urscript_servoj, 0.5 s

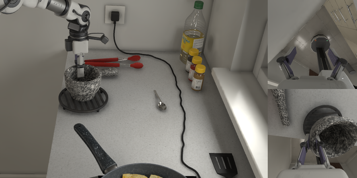R joints 120 -4 62 -3 -61 35, 689 -229 90, -5 -8 -100, -49 -86 9, 14. L joints 155 0 88 0 -67 0, 565 248 303, 0 0 -100, 0 -100 0, 96. Torso joints 688. Camera -113 -1137 834, 65 52 -56, 66 -75 7
servoj([2.0953, -0.0677, 1.0779, -0.0525, -1.0606, 0.6040]) # right
rq_move(218) # right
servoj([2.7048, -0.0007, 1.5273, -0.0009, -1.1739, 0.0008]) # left
rq_move(0) # left
set_torso([0.688])

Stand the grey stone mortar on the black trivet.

servoj([2.0737, -0.0742, 1.0596, -0.0708, -1.0707, 0.6258]) # right
rq_move(255) # right
servoj([2.7036, -0.0004, 1.5271, -0.0006, -1.1735, 0.0005]) # left
